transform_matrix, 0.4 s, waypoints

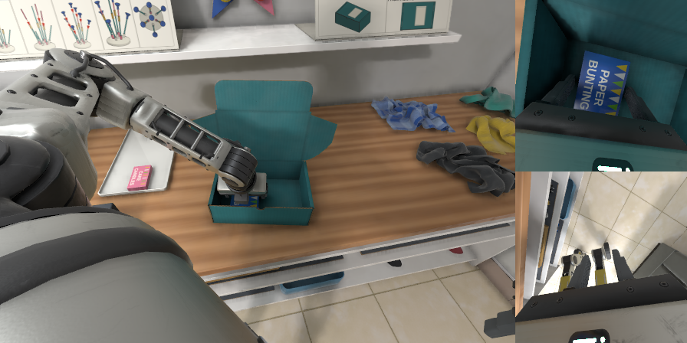R 349 -190 140, 0 0 -100, -1 -100 0, 40. L 367 319 19, 32 25 -91, 61 -79 0, 90. Base. Head 40 46. Camera 102 52 500, 53 45 -72, 64 -77 0
right matrix: 1.000 -0.006 -0.002 0.349 -0.006 -1.000 -0.001 -0.190 -0.002 0.001 -1.000 0.140; gripper: 0.040
left matrix: 0.726 0.609 0.321 0.367 0.556 -0.793 0.248 0.319 0.405 -0.001 -0.914 0.019; gripper: 0.090
base: 0.000 0.000 0.000
head: 0.698 0.804

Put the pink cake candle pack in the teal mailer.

right matrix: 1.000 -0.006 -0.002 0.348 -0.006 -1.000 -0.001 -0.189 -0.002 0.001 -1.000 0.140
left matrix: 0.725 0.608 0.322 0.367 0.557 -0.794 0.245 0.319 0.404 0.002 -0.915 0.030
